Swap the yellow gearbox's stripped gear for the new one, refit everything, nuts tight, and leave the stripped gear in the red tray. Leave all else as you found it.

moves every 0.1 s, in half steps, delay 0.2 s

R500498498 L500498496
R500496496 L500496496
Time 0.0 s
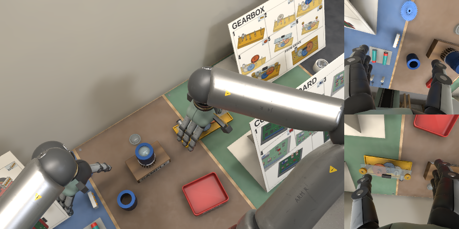C563 R510699344500600499429499429126t500425645i523574647m500574647r477574647e570610299 L427698299500600500570500571126t500576645i523426647m500426647r477426647e405614227

R500488496e498490502 L500488498e502492502
R500478498e498480504 L500480498e502482504
R500470498e498472504 L500470496e502472504
R500462496e498464504 L500464496e502466502
R500454496e498458502 L500454498e504458502
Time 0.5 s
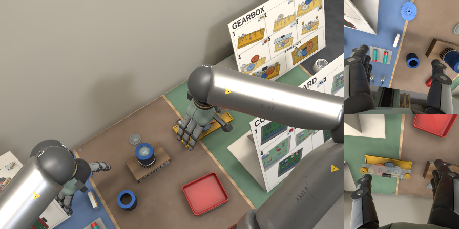C563 R510697344500600499429499429126t500425645i523574647m500574647r477574647e570607299 L427695299500600500570500571126t500576645i523426647m500426647r477426647e405612227

R500446496e496454500 L500446496e506454500
R500444498e494452498 L500446496e506456500
R500452498e496456500 L500452496e504460502
R498458498e498460504 L500458498e502460504
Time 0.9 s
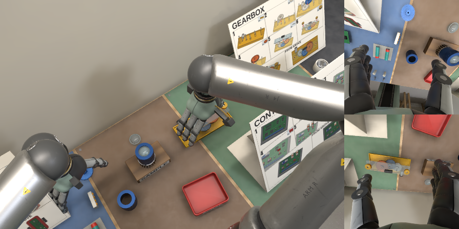C563 R511689344500600499429499429126t500425645i523574647m500574647r477574647e570598299 L427687299500600500570500571126t500576645i523426647m500426647r477426647e405602227

R498458496e498460504 L500458498e502460504
R500458496e498460504 L500460498e502462504
R500458496e498460502 L500458496e502460502
R500460496e498460504 L500460496e502462502
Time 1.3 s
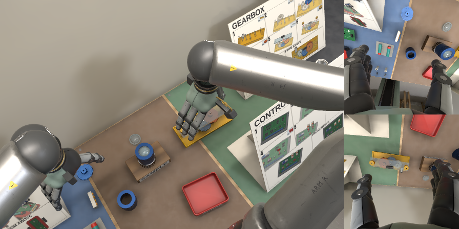C563 R510678344500600499429499429126t500425645i523574647m500574647r477574647e569589298 L427676299500600500570500571126t500576645i523426647m500426647r477426647e406593227

R500456498e498458502 L500458496e502460502
R500456498e498458504 L500458498e502460504
R500456498e498458504 L500456498e502460504
R500456496e498458504 L500456496e502460502
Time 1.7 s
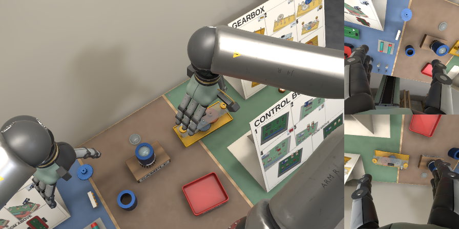C563 R510669344500600499429499429126t500425645i523574647m500574647r477574647e569580298 L427667299500600500570500571126t500576645i523426647m500426647r477426647e406584227

R500454496e496458502 L500454496e502458502
R500456496e496458502 L498456496e502460502
R500456496e496458502 L500456496e502460502
R500456496e498458504 L500458496e502460504
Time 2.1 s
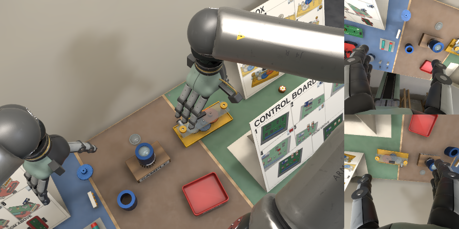C563 R510659344500600499429499429126t500425645i523574647m500574647r477574647e569571298 L427658299500600500570500571126t500576645i523426647m500426647r477426647e406575227

R500456496e498458504 L500458496e502460504
R500456498e498458504 L500458498e504460504
R500456498e496458504 L500456498e504460502
R500458496e496460504 L500458496e502460502
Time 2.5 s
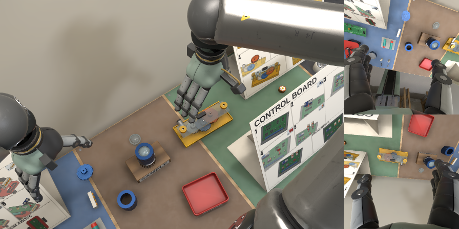C563 R511650344500600499429499429126t500425645i523574647m500574647r477574647e569561298 L427649299500600500570500571126t500576645i523426647m500426647r477426647e405566227

R500458496e498460504 L500458496e502460502
R498462496e498462506 L500462496e500462504
R500468496e497462508 L500468496e498466506
R500478496e497474508 L500478496e500476506
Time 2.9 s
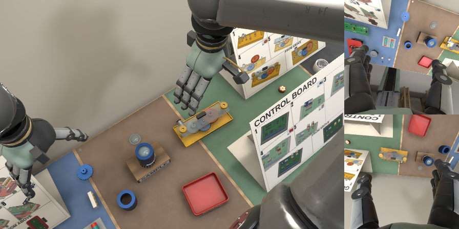C563 R511642344500600499429499429126t500425645i523574647m500574647r477574647e569553298 L427641299500600500570500571126t500576645i523426647m500426647r477426647e405557227

R500488498
L498496496
hold
hold
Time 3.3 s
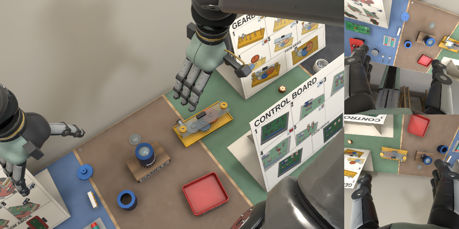C563 R510637344500600499429499429126t500425645i523574647m500574647r477574647e570547299 L427635299500600500570500571126t500576645i523426647m500426647r477426647e405551227

hold
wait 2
R502498496
R504498498500502502500
R508500499500504504500
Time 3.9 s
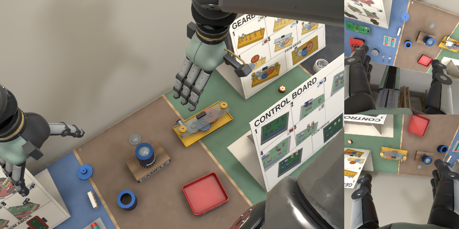C563 R510636344500600499429499429126t500425645i523574647m500574647r477574647e570547299 L427635299500600500570500571126t500576645i523426647m500426647r477426647e405551227

R510502499500506506500
R512502499497508508500
R516504501497508508500
R516506501497508510500
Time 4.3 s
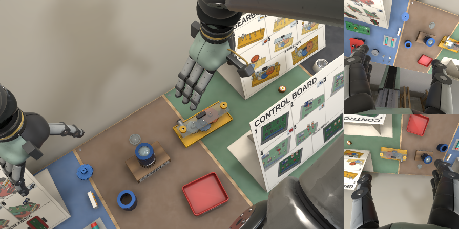C563 R512637344497600498428497431126t500425645i523574647m500574647r477574647e572549299 L427635299500600500570500571126t500576645i523426647m500426647r477426647e405551227

R514510499497508512500
R514514499495510512500
R514516499493510514500e532542506
R510520499493510516500e535552509
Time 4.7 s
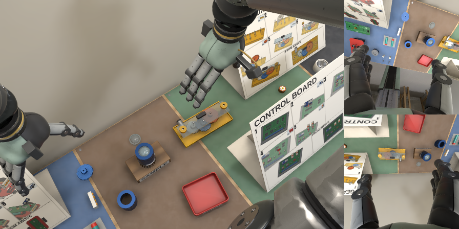C563 R515639345489599496424489436126t500425645i523574647m500574647r477574647e579555298 L427635299500600500570500571126t500576645i523426647m500426647r477426647e405551227

R506524496493508516500e531554508
R500528494491508515500e527558510
R495530492491506515500e525562514 L500498496
R487530491491504515500e521564518
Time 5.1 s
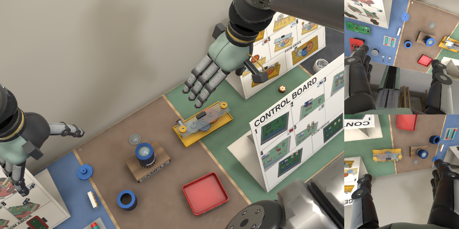C563 R517644345478597492421477443126t500425645i523574647m500574647r477574647e587565298 L427635299500600500570500571126t500576645i523426647m500426647r477426647e405551227

R479532490489502517500e515568521
R471536488489500517500e508572525
R463534485489498515500e500570530
R455532485489496513500e491566535
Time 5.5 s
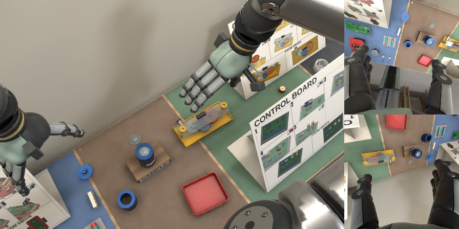C563 R514651344466593485423463448126t500425645i523574647m500574647r477574647e592579301 L427635299500600500570500571126t500576645i523426647m500426647r477426647e405551227

R447530482489492513500e483564539
R441526482489490513500e477560540
R437522480491488511500e469554542
R435516477493486508500e463544545
